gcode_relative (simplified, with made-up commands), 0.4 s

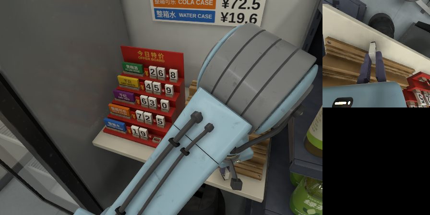R 454 -154 51, 0 0 -100, -64 77 0, 11. Base. Camera 78 -176 678, 63 36 -69, 41 -91 -11

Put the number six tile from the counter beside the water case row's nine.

G91 G1 X0.0 Y0.0 Z8.0 A0.0 B0.0 C0.0 S7.0
